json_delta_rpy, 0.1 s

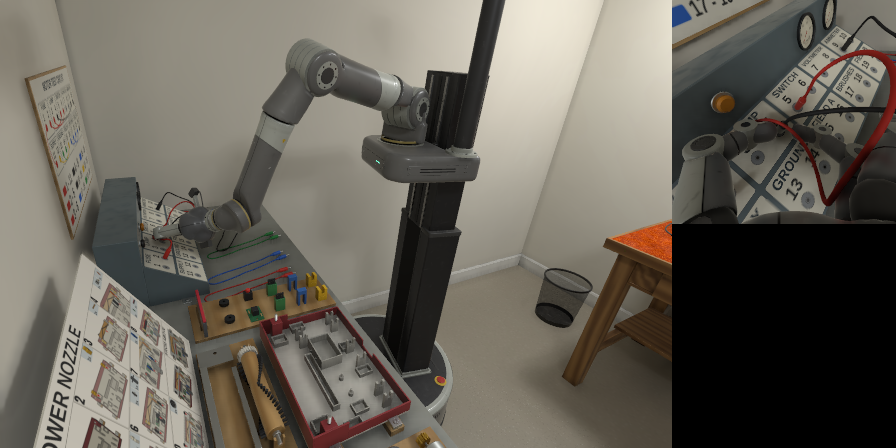R 771 29 114, 76 -50 -42, -63 -72 -30, 16, tips 0 -21 158, 30 122 159, 0 19 159, -30 122 159. Base. Camera 566 1036 609, -26 -87 -43, -96 26 6

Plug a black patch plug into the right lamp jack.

{"arm": {"position": {"x": 0.3, "y": -0.5, "z": 1.1}, "rotation": {"roll": 2.2, "pitch": 2.0, "yaw": 1.3}, "grip": 0.12}}
